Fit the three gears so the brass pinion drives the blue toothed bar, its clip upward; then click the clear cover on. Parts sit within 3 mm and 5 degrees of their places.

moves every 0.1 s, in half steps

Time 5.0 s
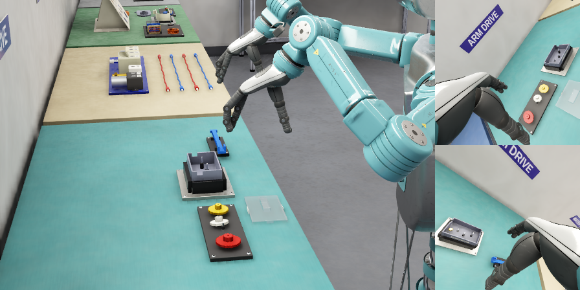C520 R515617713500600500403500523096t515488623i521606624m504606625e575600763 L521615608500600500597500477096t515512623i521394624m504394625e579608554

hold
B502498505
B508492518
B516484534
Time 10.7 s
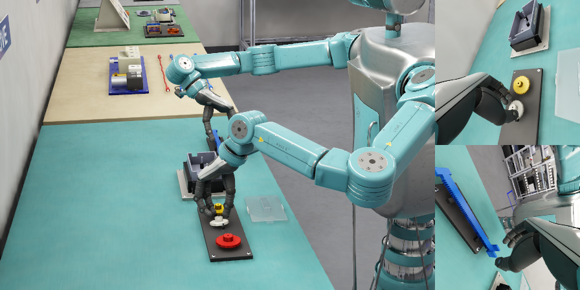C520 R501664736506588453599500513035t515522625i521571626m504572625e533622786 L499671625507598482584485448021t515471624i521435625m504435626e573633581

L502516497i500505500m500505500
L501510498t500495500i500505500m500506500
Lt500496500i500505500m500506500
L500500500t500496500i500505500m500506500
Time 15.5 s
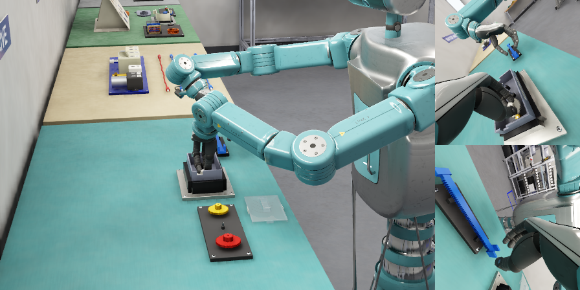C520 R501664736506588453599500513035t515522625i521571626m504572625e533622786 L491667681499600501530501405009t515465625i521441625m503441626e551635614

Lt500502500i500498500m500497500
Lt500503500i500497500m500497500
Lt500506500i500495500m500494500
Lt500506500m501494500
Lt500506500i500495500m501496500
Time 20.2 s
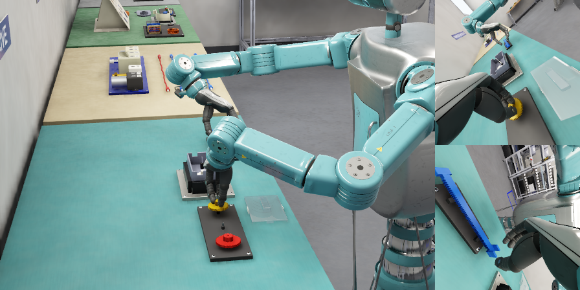C520 R501664736506588453599500513035t515522625i521571626m504572625e533622786 L499668639499600504532504405005t515465624i521445625m504445625e569637587

L498422511
L495424535
L491448569
L487474598e456486546
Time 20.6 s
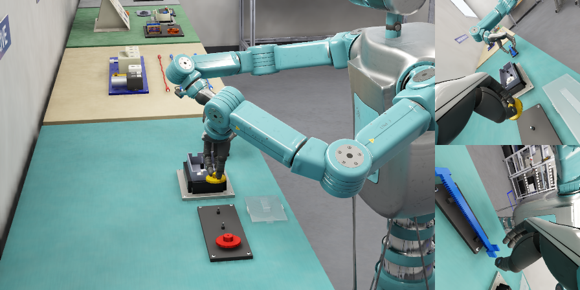C520 R501664736506588453599500513035t515522625i521571626m504572625e533622786 L498654649499600504532504405005t515466624i521445625m504445625e563632591

L485490608e456492553
L485498608
L485502608
L484502607
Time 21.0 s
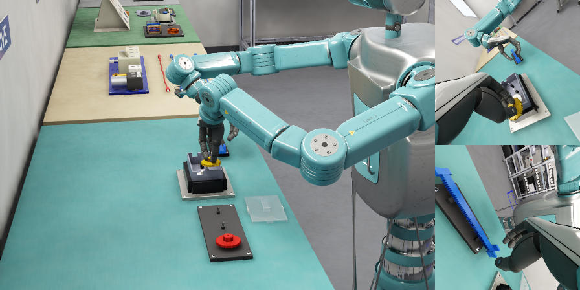C520 R501664736506588453599500513035t515522625i521571626m504572625e533622786 L495654672500600503532503405005t515466624i521445625m504445625e553630604

L484502607
L488512589t500494499
L493526557
L496528526t501493498i500504498
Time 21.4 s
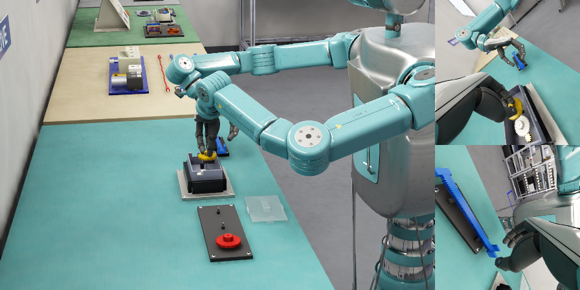C520 R501664736506588453599500513035t515522625i521571626m504572625e533622786 L492657688500600503532503405005t515465624i521445625m504444625e548631617

L498514508
Lt501492498i499505499m500504499
Li499505499
hold
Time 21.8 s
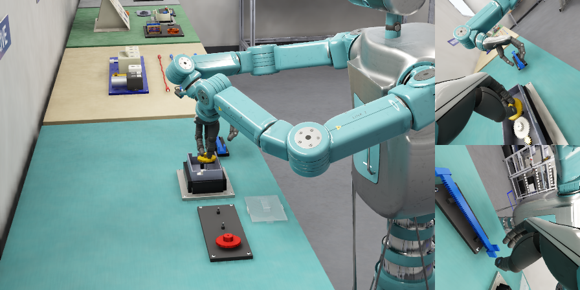C520 R501664736506588453599500513035t515522625i521571626m504572625e533622786 L492658689499600504532504405004t515465624i521445626m504445626e548631618

L500502500499498502500
L502506501498496503500
L502508501497492505500
L502510501495492504500
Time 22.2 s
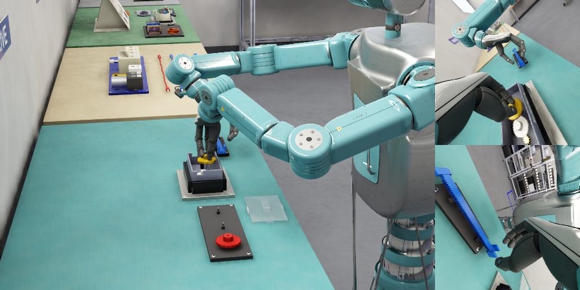C520 R501664736506588453599500513035t515522625i521571626m504572625e533622786 L492660689496600502536503407004t515465624i521445626m504445626e549632617

L502512501496494502500
L500518500499496502500
L500524500499498502500
L500526500
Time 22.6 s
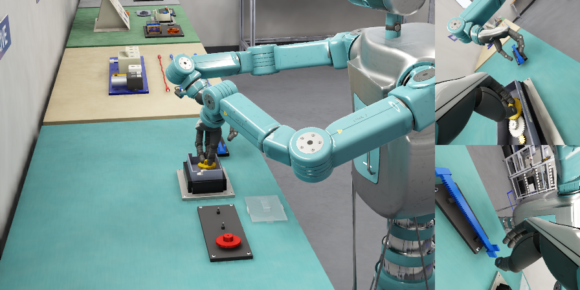C520 R501664736506588453599500513035t515522625i521571626m504572625e533622786 L492663689495600500538502407004t515465624i521445626m504445626e549634617

L500520500
hold
hold
L500502500t500495499i500504499m501503499
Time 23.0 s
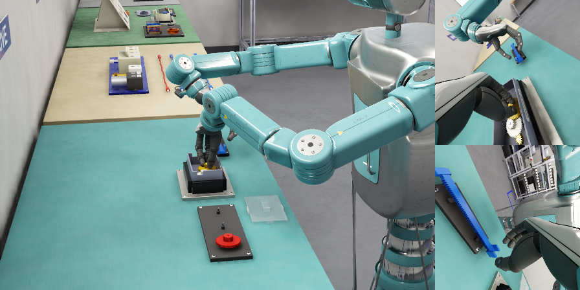C520 R501664736506588453599500513035t515522625i521571626m504572625e533622786 L492666689495600500538502407004t515465624i521446626m504445626e550635617

Lt500498500i500501500m500501500
Lt500501500i500499500m500499500
Li500498500m500499500
Lt500502500i500498500m500498500
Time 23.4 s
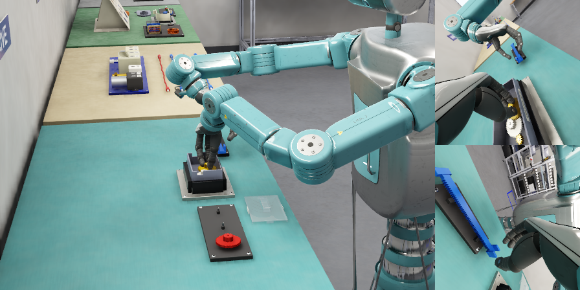C520 R501664736506588453599500513035t515522625i521571626m504572625e533622786 L492666689495600500538502407007t515466625i521444626m504444626e550635617

Lt500502500i500497500m500497500
Lt500506500i500492500m500492500
Lt500506499i500491499m500491499
Lt500506499i500491499m500494499
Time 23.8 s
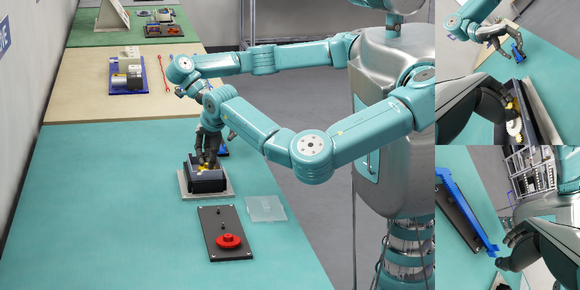C520 R501664736506588453599500513035t515522625i521571626m504572625e533622786 L492666689495600500538502408016t515470624i521439625m504439625e550635617

Lt500505500m500495500
Lt500500501i500500501m501496501
Lt500497501i500502501
Li500503500
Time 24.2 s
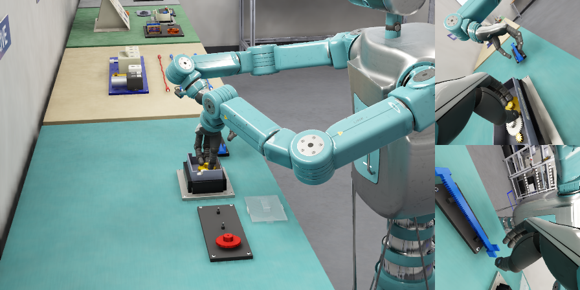C520 R501664736506588453599500513035t515522625i521571626m504572625e533622786 L492666688495600500538502408021t515472625i521435626m504437624e550635616

Lt501495499i500501499m500500501
Lt501492498i500504499m500502500
L502496504t501491498m500503500
L502478501
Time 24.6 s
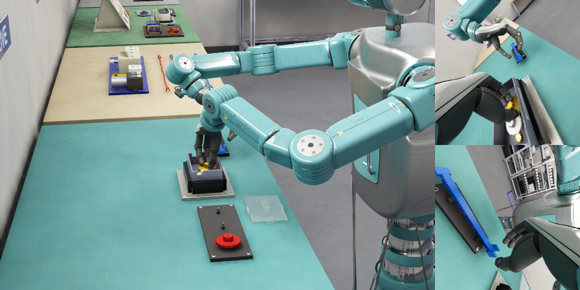C520 R501664736506588453599500513035t515522625i521571626m504572625e533622786 L492665688495600500538501408016t515470624i521439625m504439625e550635616

L502456497
L504448467t500496499i500499500m500499500e499472471
L508458432501502498500t500502499i500496500m500495500
L512478407t499510501i500493501m500493501
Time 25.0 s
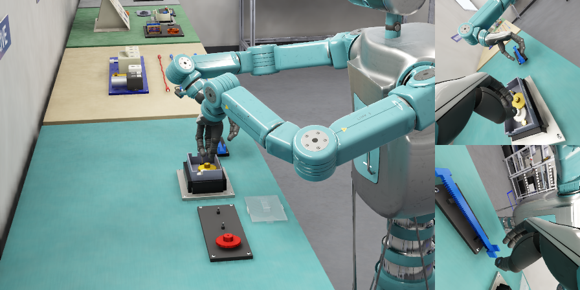C520 R501664736506588453599500513035t515522625i521571626m504572625e533622786 L494656679495600500537502407015t515467623i521437625m504437625e550631611

L513496398501502498500m500494501
L514502396501502498500t500506501
L514504393501502498500
L514506393501502498500
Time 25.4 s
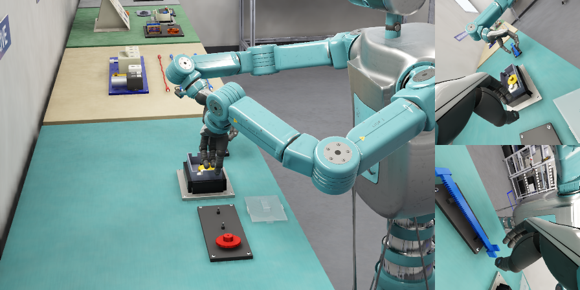C520 R501664736506588453599500513035t515522625i521571626m504572625e533622786 L497657656496600501536503407027t515475624i521432626m504432626e559632596

L514504393501502498500
L515504394501502498500
L515504394501502498500
L514506393501502498500e538486457
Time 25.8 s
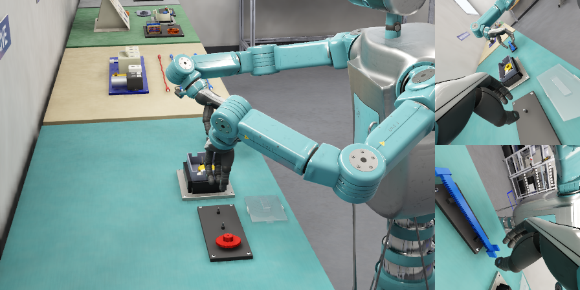C520 R501664736506588453599500513035t515522625i521571626m504572625e533622786 L500657636497600502535503406027t515475625i521432626m504432626e568632585

L514506393499504497500
L514504393
L514506396501502498500
L513510398501502498500
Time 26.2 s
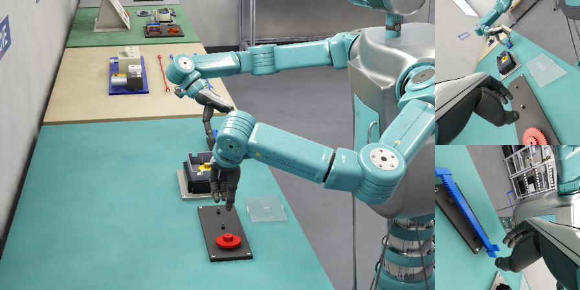C520 R501664736506588453599500513035t515522625i521571626m504572625e533622786 L503659611498600504533504406027t515475625i521432626m504432626e576630578

L511516406
L509530435
L505538468
L502526489
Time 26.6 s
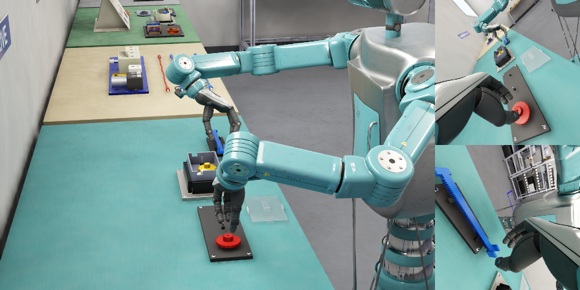C520 R501664736506588453599500513035t515522625i521571626m504572625e533622786 L505665599498600504532504406027t515475625i521432626m504432626e579630576

hold
hold
hold
L500510500
L500520500501502498500
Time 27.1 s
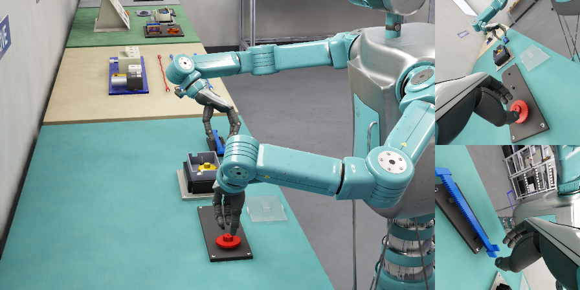C520 R501664736506588453599500513035t515522625i521571626m504572625e533622786 L505667599499600503532504405027t515475625i521432626m504432626e579630576

L500522500
L499520502t500496500i500503500m500503500
L499518502t500494500i500506500m500506500
L500516500t500494500
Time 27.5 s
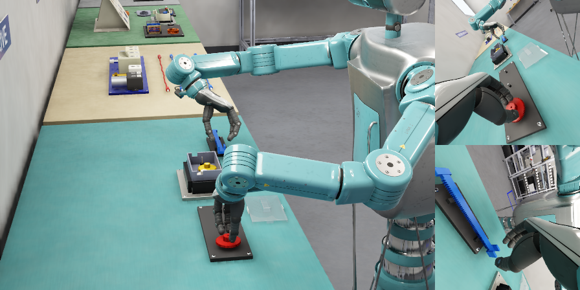C520 R501664736506588453599500513035t515522625i521571626m504572625e533622786 L505671599499600504532504405020t515471625i521436626m504436626e579632577

Lt500495500i500506500m500506500
L500504500t500495500i500506500m500506500
Lt500500499i500506500m500506500
Lt500501500i500506500m500501500
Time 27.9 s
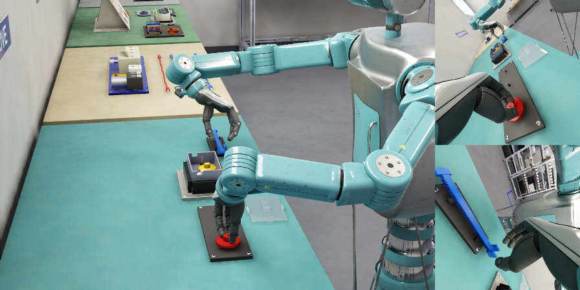C520 R501664736506588453599500513035t515522625i521571626m504572625e533622786 L505671599499600504532504405013t515469625i521441626m504441626e579633577

Lt500495499i500503499m500502499
Lt501489498i500503498m500502498
Lt501488497i499503498
Lt500492498i499502499
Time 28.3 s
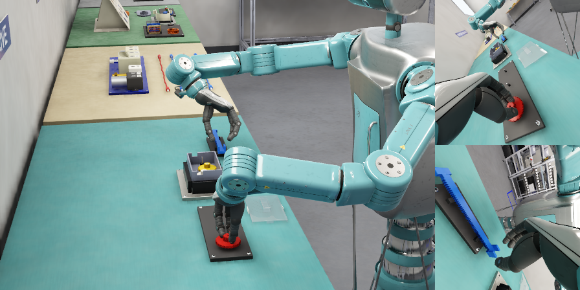C520 R501664736506588453599500513035t515522625i521571626m504572625e533622786 L505672599499600504532504405011t516468625i521442625m504441625e579633577

L500496500t500494498i499503499
L500480500
L499460502
L499434506
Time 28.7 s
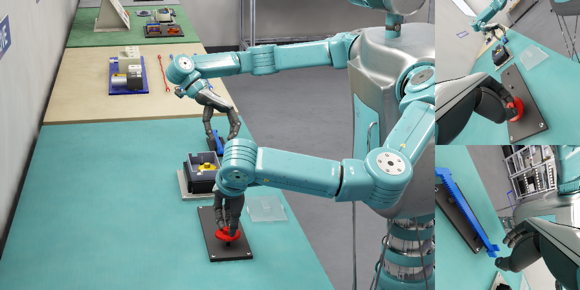C520 R501664736506588453599500513035t515522625i521571626m504572625e533622786 L505666599499600504532504405012t516468624i521441626m504440625e579631576

L497420517e489466495
L490436550
L486460585
L483482604
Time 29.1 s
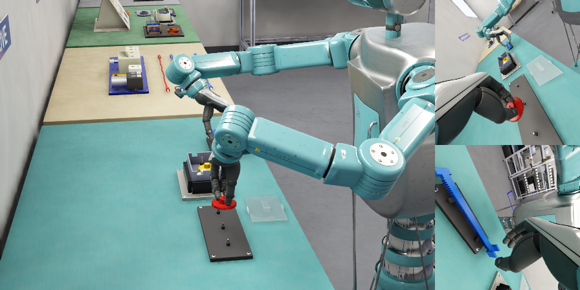C520 R501664736506588453599500513035t515522625i521571626m504572625e533622786 L503654612499600503532503405012t516468624i521441626m504440625e575627578

L484494607
L483500609
L483500609
L483500609
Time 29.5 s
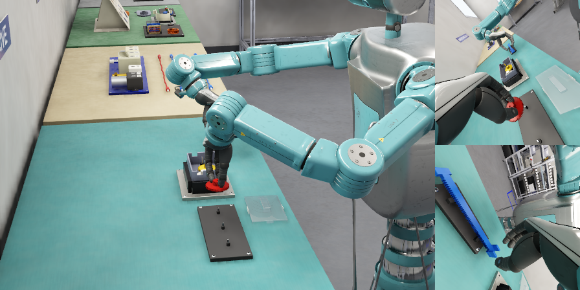C520 R501664736506588453599500513035t515522625i521571626m504572625e533622786 L499654636499600503532503405012t516468624i521441626m504440625e567629585

L481500608
L482500606e458498549
L484500607
L484500607t499493498
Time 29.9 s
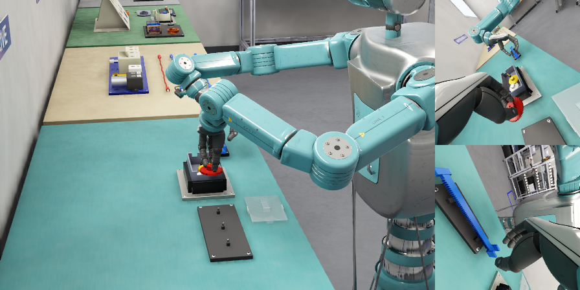C520 R501664736506588453599500513035t515522625i521571626m504572625e533622786 L495654659499600503532503405012t516468624i521441626m504440625e558630596

L483500609t499494499i500504499
L481498608
L481500608
L482502606t500492498
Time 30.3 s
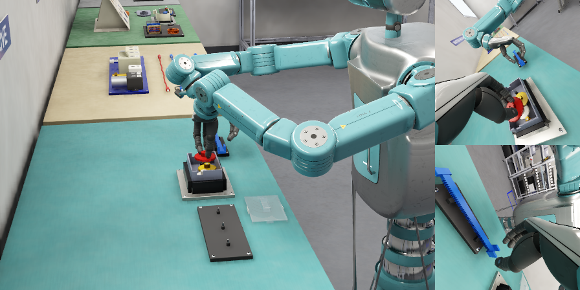C520 R501664736506588453599500513035t515522625i521571626m504572625e533622786 L491654682500600504532503405012t515468625i521442626m504440625e549629612

L485502601t500491498
L488512577t500491497i500505498m501504499
L491518549
L496516521
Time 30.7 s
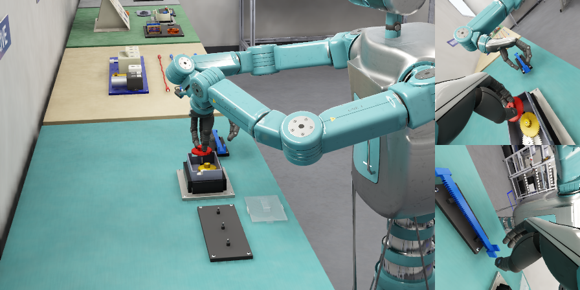C520 R501664736506588453599500513035t515522625i521571626m504572625e533622786 L489656696500600503532503405011t515468624i521442625m504440626e545628625

Lt500494499i500503499m500504499
hold
hold
L500504500499504502500t501493498i499502499m500503498
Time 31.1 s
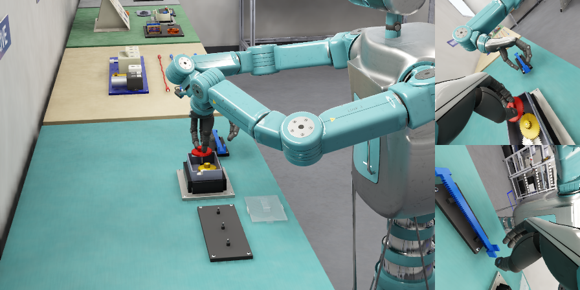C520 R501664736506588453599500513035t515522625i521571626m504572625e533622786 L489657697499600504531504405011t514468625i522442625m504440626e545628626

L500508500496506502500
L502510501495508501500
L502510501495508501500
L502514501496504502500
